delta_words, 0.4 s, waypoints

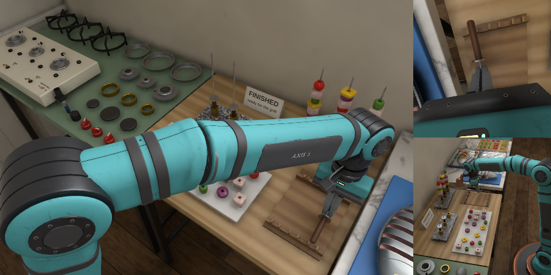R 253 683 391, -13 97 -18, -81 0 59, 3. Camera 737, -4 73 69, 100 6 0

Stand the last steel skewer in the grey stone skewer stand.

R left 42 up 53 away 79 tipaway 22 ccw 19 tipright 10 open 1
